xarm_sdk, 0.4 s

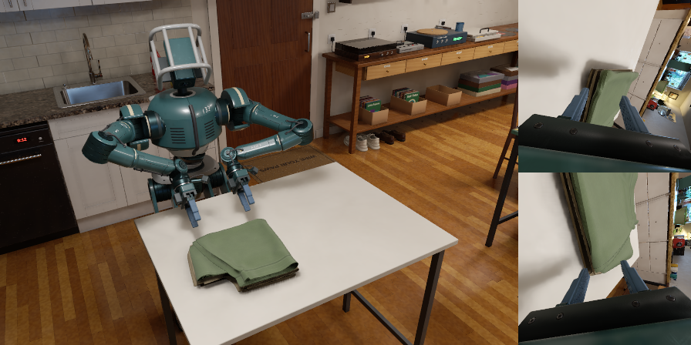R 429 -109 897, 79 3 -61, 61 2 79, 57. L 421 97 897, 80 2 -60, 60 1 80, 57. Base. Camera 1616 -400 1722, -80 36 -47, 43 90 -3
right.set_servo_cartesian([428.9, -109.0, 896.9, 127.9, 0.1, 92.1])
right.set_gripper_position(440)
left.set_servo_cartesian([420.7, 97.1, 896.5, 127.0, 0.0, 91.1])
left.set_gripper_position(440)
base.move(0.0, 0.0, 0.0)

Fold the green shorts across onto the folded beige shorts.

right.set_servo_cartesian([407.0, -131.2, 934.3, 136.0, 0.0, 91.7])
right.set_gripper_position(564)
left.set_servo_cartesian([397.8, 118.5, 934.6, 135.3, 0.1, 91.1])
left.set_gripper_position(564)
base.move(0.0, 0.1, 0.0)
